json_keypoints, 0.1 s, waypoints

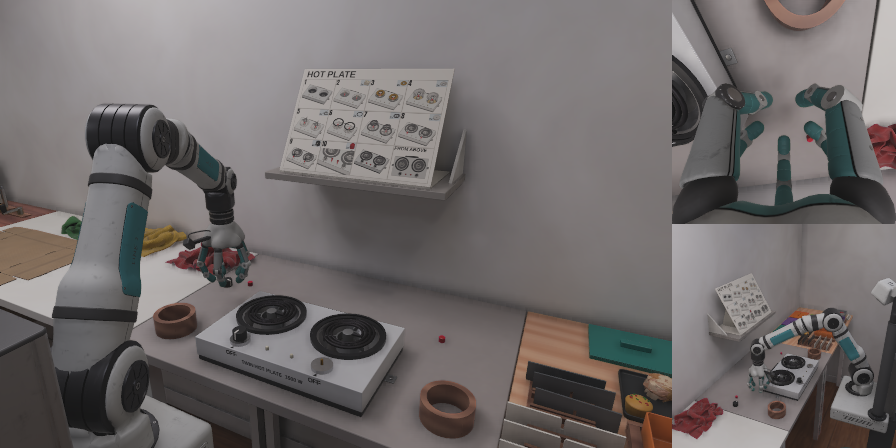R 585 193 97, 0 0 -100, 93 37 0, 55, tips 0 -35 146, 34 -11 147, 21 29 147, -21 29 147, -34 -11 147. Base. Camera -231 -540 609, 84 43 -33, 45 -89 -1
{"arm": {"points": [585.8, 193.2, 217.2, 550.7, 179.3, 97.3, 620.2, 207.3, 97.1], "thumb": [0.0, -35.3, 146.4], "index": [34.1, -11.3, 146.7], "middle": [20.9, 28.8, 146.5], "ring": [-20.9, 28.7, 146.6], "little": [-33.7, -11.1, 146.5]}, "base": [0.0, 0.0, 0.000]}

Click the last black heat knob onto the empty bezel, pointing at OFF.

{"arm": {"points": [645.7, 248.0, 192.0, 612.4, 233.8, 71.5, 681.0, 265.3, 72.5], "thumb": [0.0, -34.6, 146.5], "index": [34.7, -11.4, 146.9], "middle": [21.0, 29.1, 146.5], "ring": [-20.3, 28.4, 146.7], "little": [-33.5, -10.9, 146.7]}, "base": [0.0, 0.3, 0.000]}
